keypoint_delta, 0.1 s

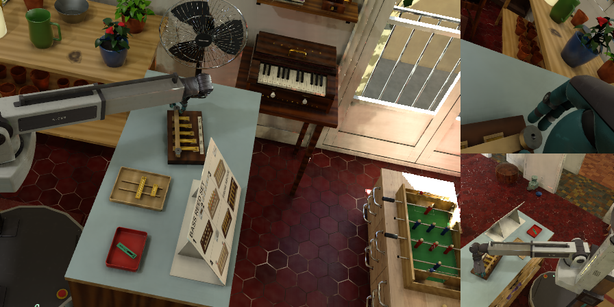R -12 1514 1528, 0 100 0, -76 0 65, 33, tips 15 24 122, 24 72 123, 6 72 123, -8 31 78, -18 32 70. Base. Camera 1584, 11 75 65, 99 -14 0

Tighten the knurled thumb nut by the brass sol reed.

R500500501495501503504501496t500504500i500496500m500497500r500500500l501501500 B500500500
